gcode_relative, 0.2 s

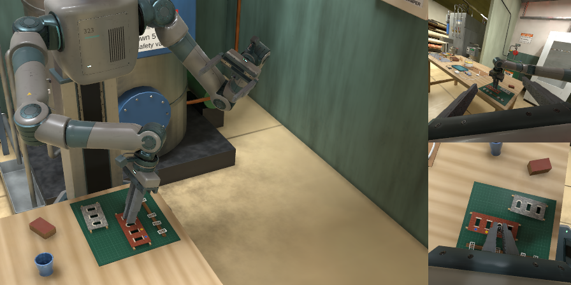R 711 -208 36, -1 -30 -95, -100 2 0, 14. L 542 205 281, 41 -91 -7, -83 -40 39, 128. Camera 1858 -720 1104, -69 48 -54, 55 83 3

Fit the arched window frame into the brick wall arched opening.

T1 G91 G1 X-0.3 Y-1.0 Z-4.9 A0.0 B0.0 C-1.7 S11.7
